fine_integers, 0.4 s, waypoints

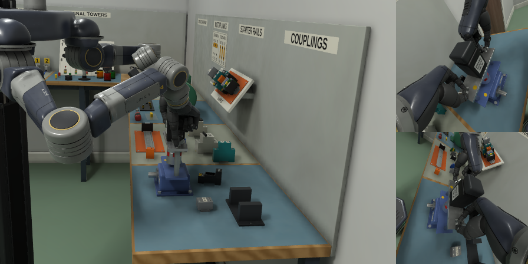R 471 -20 176, 1 1 -100, 10 99 1, 3, tips 15 34 124, 16 59 125, 6 45 63, -10 43 56, -22 42 51. L 417 126 178, 5 -4 -100, -95 31 -6, 3, tips 15 -33 124, 16 -58 125, 7 -45 62, -10 -43 56, -22 -42 51. Base. Camera 730 -1155 529, -17 95 -27, 98 19 5
47107,-2015,17620,1625,31280,110,259,1530,3427,12439,1634,5868,12499,648,4504,6316,-1002,4306,5550,-2191,4204,5093,41681,12562,17755,-18324,25329,-935,303,1453,-3343,12446,1583,-5789,12521,662,-4504,6240,-998,-4299,5568,-2197,-4216,5069,0,0,0

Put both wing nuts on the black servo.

47121,-2030,17528,1623,31283,99,814,1525,3000,12452,1625,6309,12534,643,4451,6336,-1034,4252,5565,-2134,4138,5101,41670,12568,17592,-18336,25331,-928,812,1419,-2914,12444,1512,-6216,12570,657,-4507,6235,-1029,-4239,5583,-2142,-4169,5106,-8,-15,2
